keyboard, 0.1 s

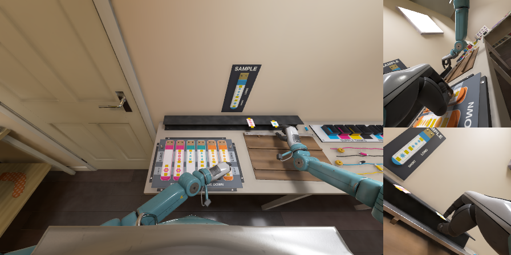R 489 563 449, 0 64 76, 12 -76 64, 9, tips 15 29 125, 15 64 126, 7 44 75. L 171 603 234, 51 81 29, -70 59 -40, 0, tips 21 -44 80, 17 -49 125, 6 -43 75. Base. Head 0 50. Camera 627, 0 77 64, 100 0 0

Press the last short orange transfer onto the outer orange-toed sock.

R> d1 x1 L> a1 f2 s5 index 0 1 0
